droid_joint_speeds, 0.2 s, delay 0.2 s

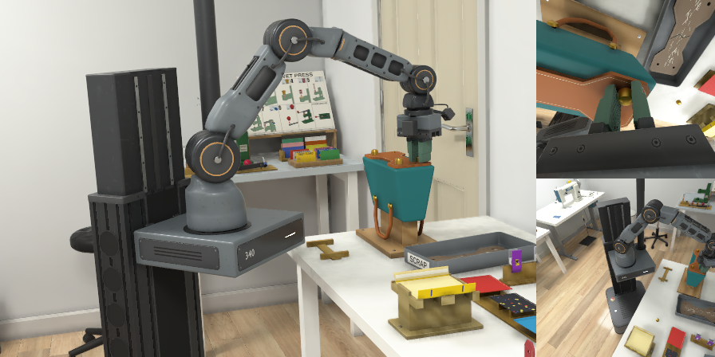R joints -47 31 84 0 65 151, 408 378 237, 1 0 -100, 97 -24 1, 18. Torso joints 502. Base. Camera 1114 -1376 543, -54 82 -18, 84 54 -6

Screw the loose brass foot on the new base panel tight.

[0.00, 0.00, 0.00, 0.00, 0.00, 0.00, 0.64, 0.000, 0.000, 0.000, 0.00]
